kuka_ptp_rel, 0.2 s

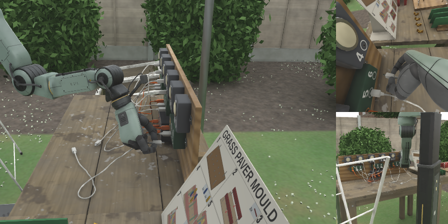R joints 62 33 73 -5 -74 91, 452 -647 123, 68 -14 -72, -61 -65 -45, 1, tips 23 42 129, 24 70 131, 8 54 75, -14 52 67. Torso joints 659. Base. Camera -85 -1376 613, 58 72 -38, 79 -62 3

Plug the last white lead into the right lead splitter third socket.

PTP_REL {A1 -0.27, A2 1.01, A3 -1.72, A4 -0.11, A5 0.56, A6 0.35}
GRIP(0.3)
